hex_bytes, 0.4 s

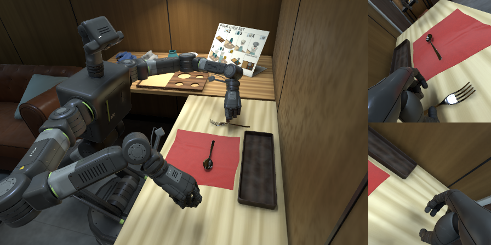R -40 574 408, 0 100 0, 96 0 -29, 34, tips 15 23 124, 24 71 125, 6 71 125, -10 40 66, -21 39 60. L 168 651 904, 0 100 -1, 17 1 99, 25, tips 16 -19 107, 16 -75 107, 6 -43 74, -10 -40 66, -21 -39 60. Base. Camera 696, -4 59 81, 100 7 0

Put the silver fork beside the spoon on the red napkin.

800800800800800800A5E8008008008008008008008008008008008008008008007F683E83380C80686CBD8800800800800800800800800800800800800800800800800800800
